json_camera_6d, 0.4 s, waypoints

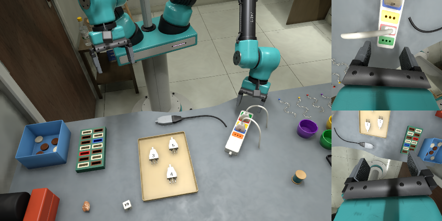R -157 -145 730, 18 87 46, -89 35 -31, 94. L 331 -22 935, -11 85 51, -87 -33 37, 72. Camera 799, -8 -64 -76
{"right": {"position": [-0.157, -0.145, 0.730], "rotation": [0.429, 0.350, -0.833, -0.885, 0.346, -0.310], "gripper": 0.094}, "left": {"position": [0.331, -0.022, 0.935], "rotation": [-0.487, 0.404, -0.775, -0.867, -0.332, 0.372], "gripper": 0.072}}

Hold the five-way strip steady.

{"right": {"position": [-0.157, -0.145, 0.730], "rotation": [0.429, 0.350, -0.833, -0.885, 0.347, -0.310], "gripper": 0.094}, "left": {"position": [0.331, -0.020, 0.936], "rotation": [-0.488, 0.402, -0.774, -0.866, -0.331, 0.374], "gripper": 0.072}}
